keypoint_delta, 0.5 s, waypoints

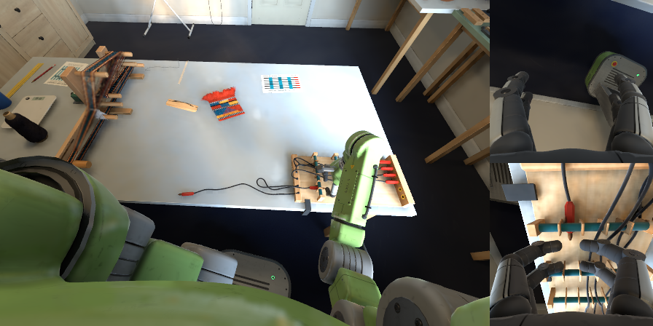R 325 692 309, 0 100 0, 4 0 100, 23, tips 18 -20 131, 18 19 131, -18 20 131, -18 -20 130. L -470 649 109, 0 100 0, 99 0 15, 126, tips 18 74 147, 18 -74 147, -18 -74 147, -18 74 147. Base. Camera 1470, 0 86 51, 100 0 0

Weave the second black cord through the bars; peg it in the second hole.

R498531499500499506499499497t500500501i500500500m500500500r500500500 L500500500 B500500500
